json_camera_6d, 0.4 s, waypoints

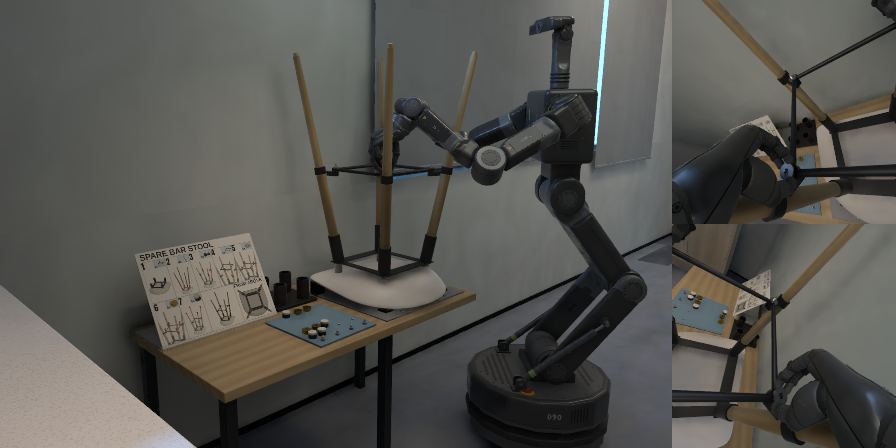R 179 -260 2283, 0 97 26, -96 8 -27, 16, tips 14 29 125, 24 59 125, 6 61 125, -10 43 56, -22 41 51. L 169 -188 1947, 0 99 16, 94 5 -34, 16, tips 14 -31 124, 24 -60 125, 6 -62 125, -10 -43 56, -22 -42 51. Base. Camera 1266, 0 -98 -21
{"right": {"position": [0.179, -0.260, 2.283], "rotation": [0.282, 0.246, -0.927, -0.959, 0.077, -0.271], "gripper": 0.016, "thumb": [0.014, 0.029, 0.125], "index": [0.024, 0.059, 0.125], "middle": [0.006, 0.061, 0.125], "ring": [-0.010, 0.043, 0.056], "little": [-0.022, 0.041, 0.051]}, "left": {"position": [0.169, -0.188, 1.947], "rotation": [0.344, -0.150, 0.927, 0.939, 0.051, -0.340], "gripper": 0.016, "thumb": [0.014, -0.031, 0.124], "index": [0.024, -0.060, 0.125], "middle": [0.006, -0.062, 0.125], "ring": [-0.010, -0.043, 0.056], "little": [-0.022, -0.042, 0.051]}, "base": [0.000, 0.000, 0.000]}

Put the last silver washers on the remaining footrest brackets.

{"right": {"position": [0.179, -0.258, 2.284], "rotation": [0.282, 0.246, -0.927, -0.960, 0.077, -0.271], "gripper": 0.001, "thumb": [0.015, 0.036, 0.123], "index": [0.023, 0.056, 0.124], "middle": [0.006, 0.056, 0.123], "ring": [-0.010, 0.042, 0.056], "little": [-0.021, 0.041, 0.051]}, "left": {"position": [0.169, -0.186, 1.948], "rotation": [0.347, -0.150, 0.926, 0.938, 0.051, -0.343], "gripper": 0.001, "thumb": [0.014, -0.040, 0.121], "index": [0.023, -0.055, 0.123], "middle": [0.006, -0.057, 0.123], "ring": [-0.010, -0.043, 0.056], "little": [-0.021, -0.041, 0.052]}, "base": [0.000, 0.001, -0.001]}
